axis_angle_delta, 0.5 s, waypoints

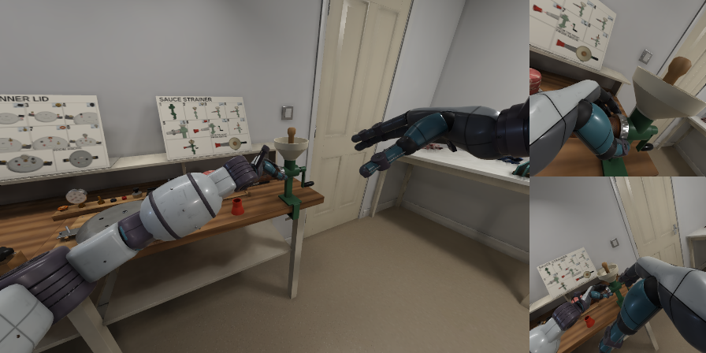R 606 -232 1170, 40 73 -55, 91 -38 16, 119, tips 21 -13 152, 30 130 154, 6 130 155. L 940 -108 994, 37 -79 -49, -92 -36 -12, 52, tips 22 -20 153, 31 -93 154, 5 -92 154. Base. Head -4 23. Camera 270 -6 1265, 92 -6 -39, -7 -100 0

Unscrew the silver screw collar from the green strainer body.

right position: 0.0 0.0 0.0
left position: 0.3 0.2 -0.3; rotation: -0.34 0.94 0.00 37.4; gripper: 3.7; thumb: 0.1 -1.9 -0.3; index: -0.1 1.3 -0.2; middle: 0.0 0.7 -0.2
base: 0.0 0.0 0.0
